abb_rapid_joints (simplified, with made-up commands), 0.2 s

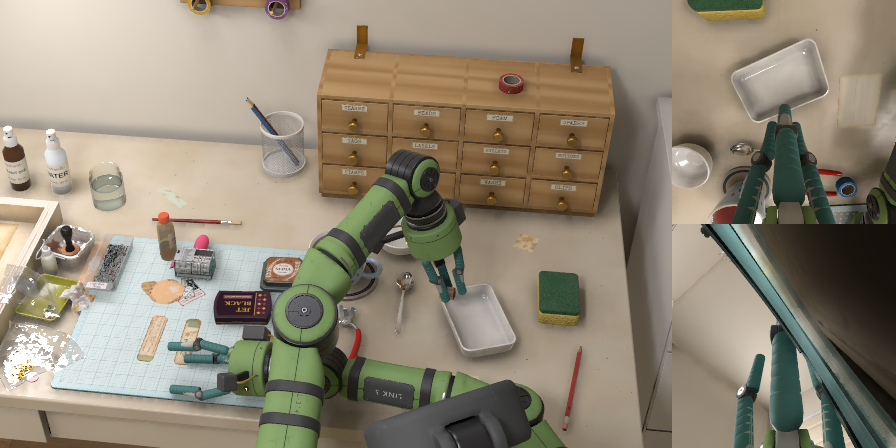R joints 83 -23 -89 59 -81 9 -104, 417 428 33, 8 98 -16, -5 -15 -99, 63. L joints 112 7 -92 39 119 -98 -27, 582 27 85, -2 -30 -95, -90 -41 15, 19. Torso joints 407. Camera -701 36 1315, 75 10 -65, 13 -99 -1
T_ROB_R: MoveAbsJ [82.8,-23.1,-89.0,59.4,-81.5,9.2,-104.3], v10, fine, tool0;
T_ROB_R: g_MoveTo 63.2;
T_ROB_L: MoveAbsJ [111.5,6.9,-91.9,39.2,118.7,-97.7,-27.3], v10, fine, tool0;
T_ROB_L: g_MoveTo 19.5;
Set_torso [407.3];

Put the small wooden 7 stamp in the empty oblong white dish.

T_ROB_R: MoveAbsJ [82.7,-23.3,-89.1,59.2,-81.2,9.7,-104.3], v20, fine, tool0;
T_ROB_R: g_MoveTo 63.3;
T_ROB_L: MoveAbsJ [109.1,2.1,-92.1,37.0,117.8,-94.4,-25.9], v200, fine, tool0;
T_ROB_L: g_MoveTo 14.9;
